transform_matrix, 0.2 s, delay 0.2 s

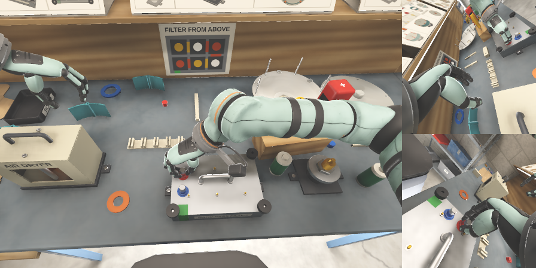R 345 26 923, -2 2 -100, 0 100 2, 8, tips 13 29 104, 20 48 105, 5 50 104. L 460 259 1051, 0 0 -100, -45 89 0, 40, tips 13 -13 104, 20 -65 105, 5 -66 106. Base. Head -3 46. Camera 143 -3 1347, 59 -3 -81, -5 -100 1
right matrix: -1.000 -0.002 -0.016 0.345 -0.003 1.000 0.018 0.026 0.016 0.018 -1.000 0.923; gripper: 0.008; thumb: 0.013 0.029 0.104; index: 0.020 0.048 0.105; middle: 0.005 0.050 0.104
left matrix: -0.894 -0.447 0.003 0.460 -0.447 0.894 -0.002 0.259 -0.002 -0.004 -1.000 1.051; gripper: 0.040; thumb: 0.013 -0.013 0.104; index: 0.020 -0.065 0.105; middle: 0.005 -0.066 0.106
base: 0.000 0.000 0.000
head: -0.048 0.801

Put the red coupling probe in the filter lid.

right matrix: -1.000 -0.002 -0.017 0.345 -0.002 1.000 0.017 0.026 0.017 0.017 -1.000 0.909; gripper: 0.000; thumb: 0.014 0.041 0.100; index: 0.018 0.040 0.103; middle: 0.005 0.044 0.102
left matrix: -0.894 -0.447 0.003 0.461 -0.447 0.894 -0.002 0.259 -0.001 -0.003 -1.000 1.051; middle: 0.005 -0.066 0.105
